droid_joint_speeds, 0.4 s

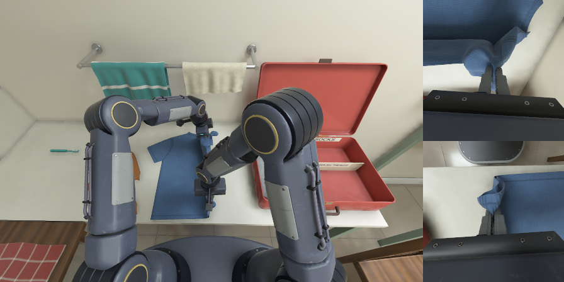R joints -46 50 -12 118 -15 26 48, 332 6 84, 1 1 -100, -6 100 1, 3. L joints -8 58 13 71 -32 45 -56, 623 21 139, 23 -20 -95, 97 4 22, 7. Torso joints 547. Base. Head 0 50. Camera 50 0 776, 64 0 -77, 0 -100 0

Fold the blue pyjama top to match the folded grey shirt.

[0.00, 0.00, 0.00, 0.01, 0.00, 0.00, 0.00, 0.98, -0.01, 0.00, 0.00, 0.00, 0.00, 0.00, 0.00, 0.93, 0.000, 0.000, 0.000, 0.000, 0.00, 0.00]
